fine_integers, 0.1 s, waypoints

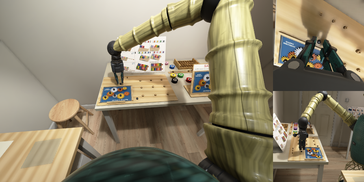R 721 4 854, -1 -1 -100, 4 -100 0, 23. Camera 131 -16 1300, 70 -13 -70, -19 -98 0
72121,429,85373,31360,599,-207,2300

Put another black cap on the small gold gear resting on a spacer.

73933,298,85173,31355,640,-112,2300
